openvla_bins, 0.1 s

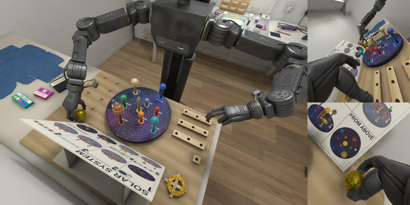R -345 51 682, -6 61 79, -33 74 -59, 51, tips 14 8 105, 18 71 105, 3 71 105, -9 34 55, -18 33 50. L 248 69 572, -38 57 73, 92 24 30, 74, tips 13 4 104, 20 -82 105, 5 -83 105, -9 -34 56, -18 -33 49. Base. Camera 1488, 6 -61 -79

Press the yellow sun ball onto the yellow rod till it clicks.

128 128 128 128 128 128 111 129 129 128 128 127 128 128 127 128 128 128 128 128 128 128 128 128 128 128 128 128 234 128 128 128 128 128 128 128 128 128 128 128 128 128 128 128 128 128 128
